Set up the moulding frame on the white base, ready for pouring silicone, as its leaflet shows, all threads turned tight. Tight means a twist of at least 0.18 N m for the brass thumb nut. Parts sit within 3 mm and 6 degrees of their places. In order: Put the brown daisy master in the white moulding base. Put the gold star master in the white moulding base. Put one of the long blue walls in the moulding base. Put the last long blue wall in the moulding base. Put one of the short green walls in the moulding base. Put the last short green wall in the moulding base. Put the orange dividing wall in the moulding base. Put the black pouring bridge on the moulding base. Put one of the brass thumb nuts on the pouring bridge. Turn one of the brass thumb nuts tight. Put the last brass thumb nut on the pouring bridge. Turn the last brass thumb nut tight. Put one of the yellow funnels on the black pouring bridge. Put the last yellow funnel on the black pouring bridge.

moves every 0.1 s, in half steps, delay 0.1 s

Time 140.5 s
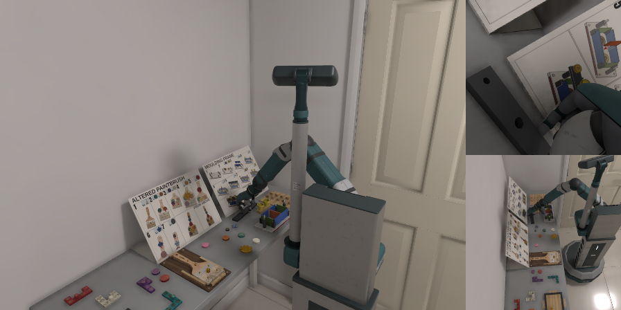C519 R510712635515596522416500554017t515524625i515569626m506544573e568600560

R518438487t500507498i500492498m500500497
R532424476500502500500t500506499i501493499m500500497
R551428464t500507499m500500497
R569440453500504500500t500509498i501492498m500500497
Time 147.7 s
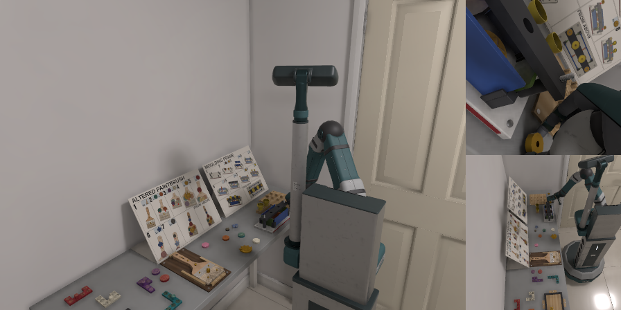C519 R577714634528593524436500577012t515528625i515565626m506543575e595588558

R499478499t500509498i501491497m500500497
R495452494500498500500
R488420487500496500500t501506499i501496499m500500497
R480400478500494500500t501505499i501497499m500500497
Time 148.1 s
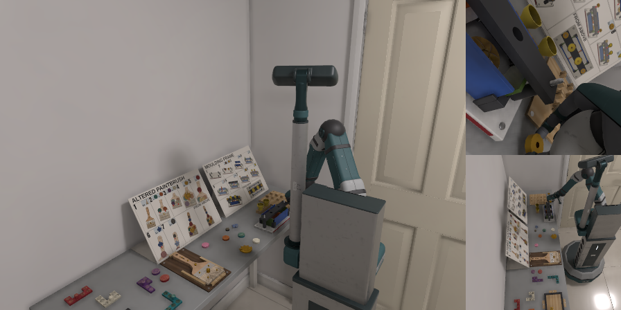C519 R576707633528593524435500576011t515528624i515563626m506543572e596582551

R465410464500490500500i501496499m500500497
R448436450500486500500t500506499i500494499m500500497
R431464433499480499500t500507498i500493498m500500497
R416488417499474499500i501492498m500500497
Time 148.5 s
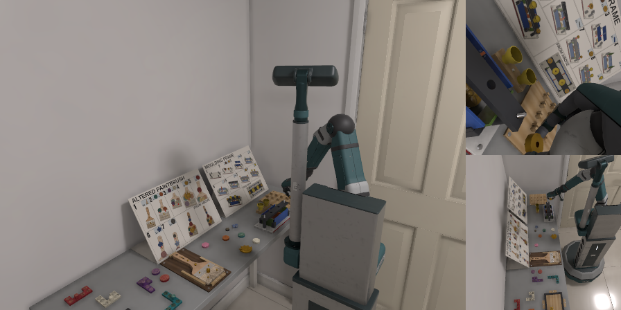C519 R567690625526593527429499570011t515528624i515564626m507543568e597575535

R405498408500470500500t501508498m500500497
R402500408499470501500t501510498i502491498m500500497
R402498405499468501500m500501498
R405494408499468501500m500501498
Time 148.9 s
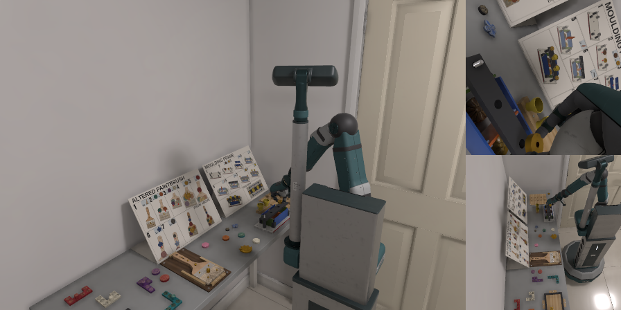C519 R548689606520593532415500553010t515528624i516564626m507544564e596573526

R417494421499472501500t501509498i501491497
R437496441499480501500
R461510463499488501500
R480522481
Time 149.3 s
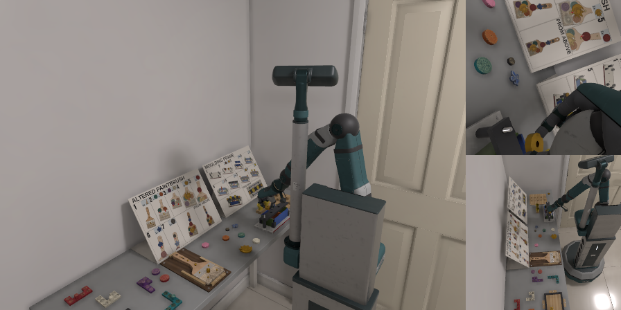C519 R535687593514593535407500538011t515529624i516564625m507545563e595573523

R492520491t501507498i501492498
R496508496500498500500t500504499i500495499
Ri500496499m500500502
Rm500500503
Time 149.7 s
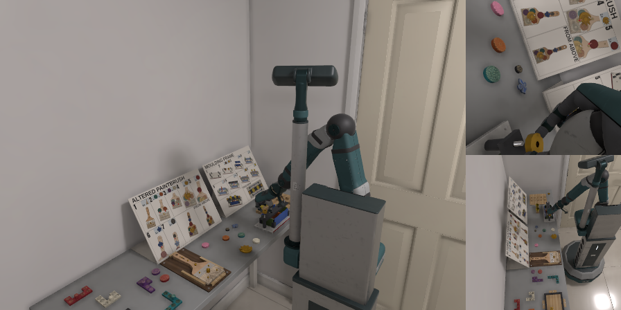C519 R532691591513593535406500535012t515528624i515564626m507545563e593573524

Rm500500503
Rm500500503
R500502500
R499506501
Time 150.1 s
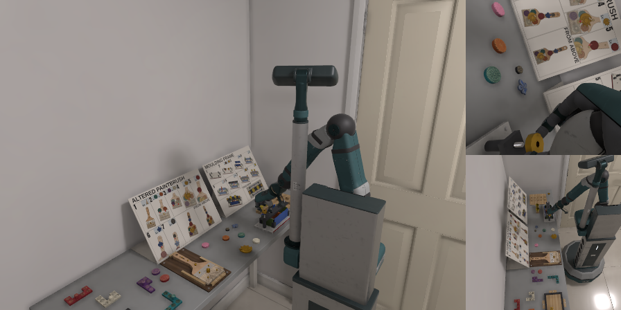C519 R532691591513593535406500535011t515528624i515564626m507544567e592573524

R499508501
R500506500
R500504500
R500502500
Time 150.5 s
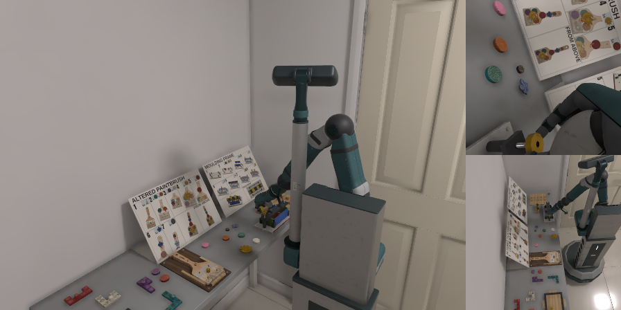C519 R532692591513593535406500535011t515528624i515564626m507544567e591574526

hold
hold
R501502499
R501506499
R501510499
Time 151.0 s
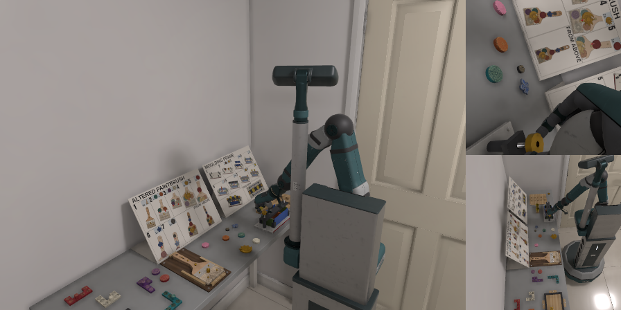C519 R532693591513593535406500535011t515528624i515564626m507544567e591574526

R501508499
R500504500
R500502500
hold
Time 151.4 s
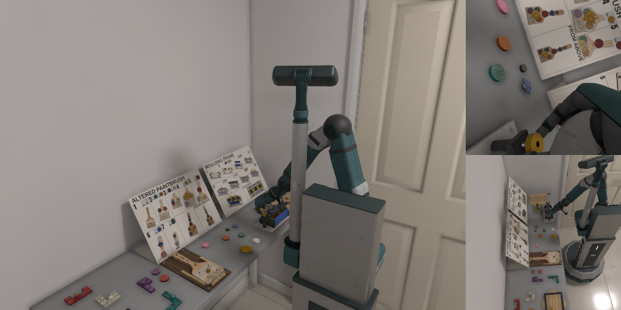C519 R532694591513593535406500535011t515528624i515565626m507544567e590574527

hold
R501502501493508504500t501506499i501494499
R500506503486518505500t501510497i502489497
R501506504480526510500t501514496i502485495m500500498
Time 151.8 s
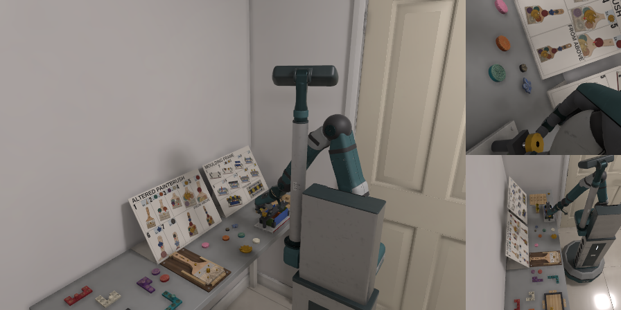C519 R532695591513594531408500539011t515529624i515565626m507544567e590575528

R503504506477534513500m500500497
R503502506477538516500t501514496
R504500504477538516500t502516496i503484495m500501498
R507500505479538516500t502514496i502486496m500501498
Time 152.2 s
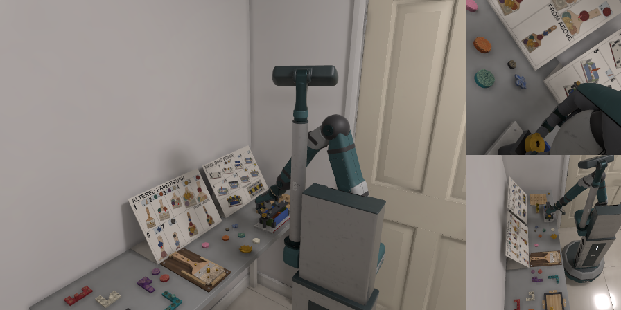C519 R532696591508599512421499561010t515529624i515563625m507544565e589575529

R507502505482536516500t501511497i501489497m500500499
R504502502490522512500t501503499i500496499m500499500
R503500500496508504500t500499500i500501500m500499501
R503500500t500497500i500503500
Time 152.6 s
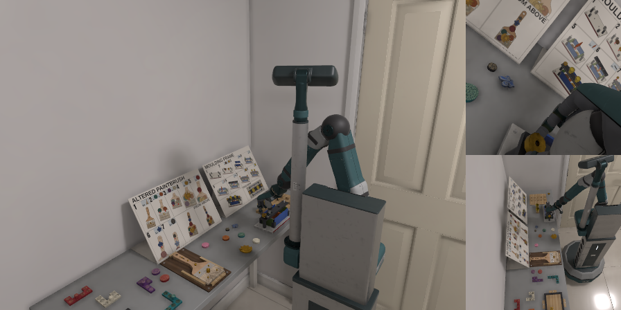C519 R532696591500600500435500576011t515528624i515565625m507545564e590575529

Rm500500501
hold
R503500503
R512500516500504500500
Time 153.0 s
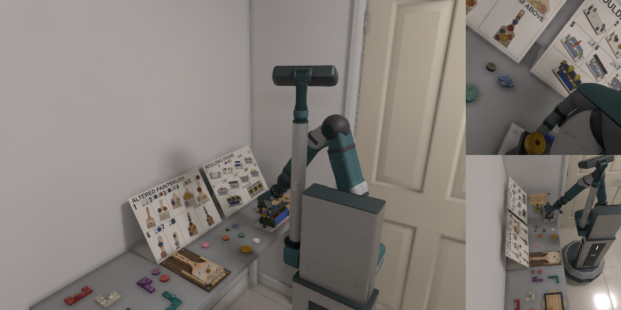C519 R532696591500600500436500576015t514526624i515567625m507544565e590575530

R517500528500508500500
R501500531i500501500m500499504
R482500528m500500506
R477500502501496501500m499500506
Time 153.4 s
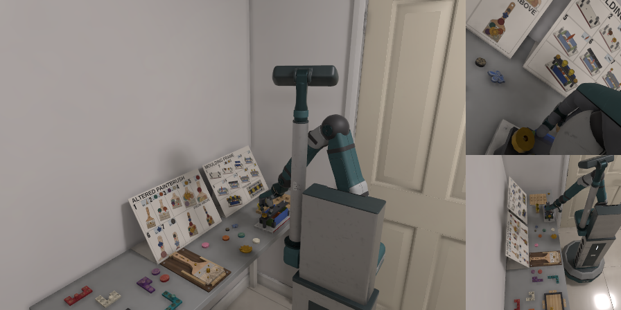C519 R533696597500600499438501579015t514526624i515568625m507544567e588576533

R476500476501492501500m499500505
R469498469500488500500t505503500m500500502
R463498471500488500500t511504501m500500502
R476498468501492501500t515510500m500500501
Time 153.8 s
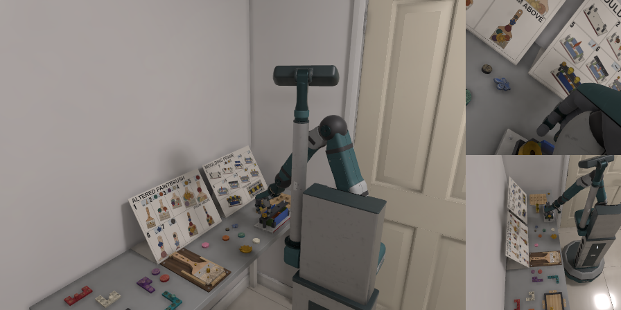C519 R528696593501600500433501575026t506515624i515568625m506543572e587576531

R500500462501494501500t511514499
R529500460500500500500t503506499
R541498471499504501500t497500500m500500501
R535500500500508500500t496498500
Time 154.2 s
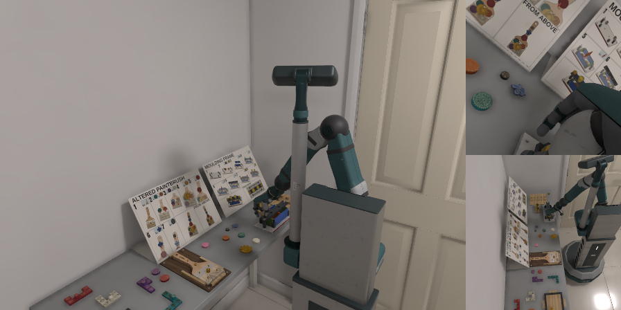C519 R530696585500600500431500573013t519528624i515568625m506543573e591574527

R527500527500510500500
R534502534499512499500
R547502536499514499500t499499500
R534502537499510499500i498490498
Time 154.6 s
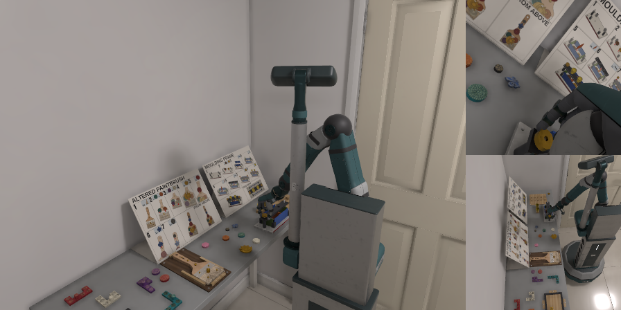C519 R535696589500600500437500577020t516526624i516578627m506543574e592574528

R501500540500506500500i499490498
R473502541500500500500i500497500
R462502529500496500500i500500501
R467498500500492500500
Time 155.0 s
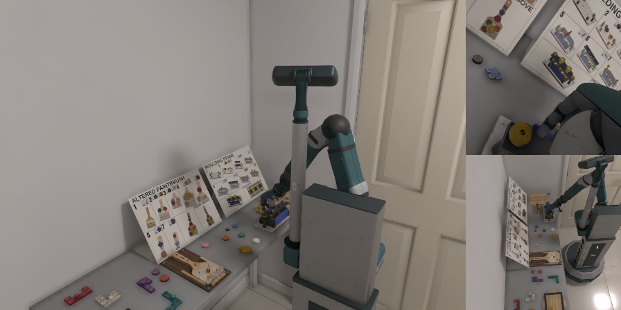C519 R534697597500600500439500579015t515525624i515567625m506543574e589576533

R473498473501490501500
R469498469501490501500t504502500
R463498471500490500500t510503501
R475498466500492500500t514509500
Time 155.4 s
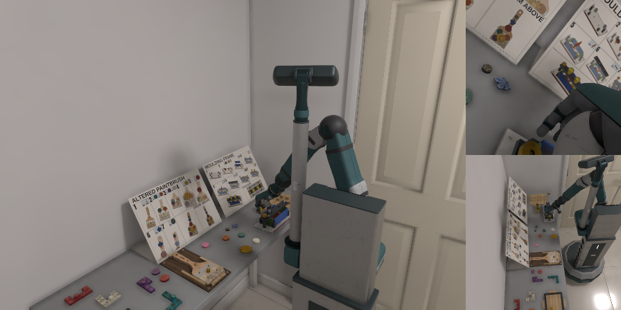C519 R529697593500600500433500575025t507516624i515568626m506543574e587576531

R500500462501494501500t510514499
R529500460501500501500t502506499
R544500471499504501500t498500500
R535500500499508499500t497498500
